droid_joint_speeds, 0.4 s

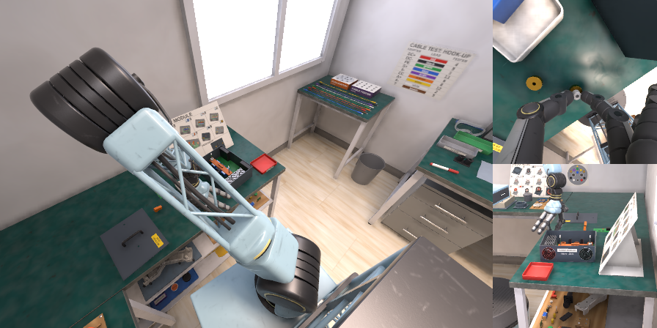R joints -38 39 -33 128 36 27 99, 537 57 39, -6 -9 -99, -53 -84 11, 11, tips 0 -14 175, 30 125 157, 0 20 180, -30 123 158. Torso joints 480. Camera 7 159 861, 57 -38 -73, -55 -84 0

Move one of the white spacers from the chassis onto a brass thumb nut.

[0.00, 0.00, 0.00, 0.00, 0.00, 0.00, 0.00, 0.92, 0.000, -0.013, 0.003, 0.000, 0.000, 0.000, 0.000, 0.019, 0.005, 0.000, -0.002, 0.004, 0.000]
